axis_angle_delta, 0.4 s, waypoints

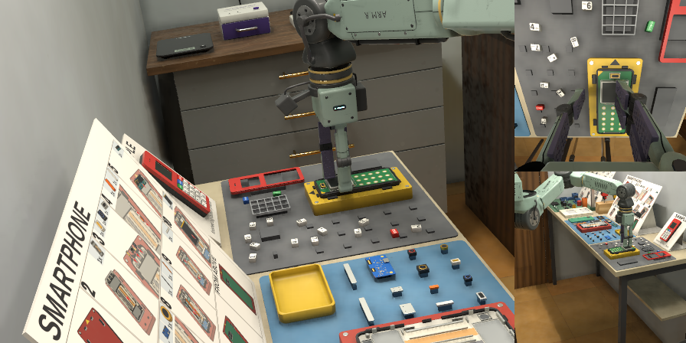R 696 -42 818, 0 0 -100, 8 -100 0, 46. Base. Camera 801 934 1259, 2 -92 -39, -99 4 -14

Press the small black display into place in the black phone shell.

position: -0.1 0.7 -0.9; rotation: -0.16 0.96 -0.22 0.1
base: 0.0 0.0 0.0
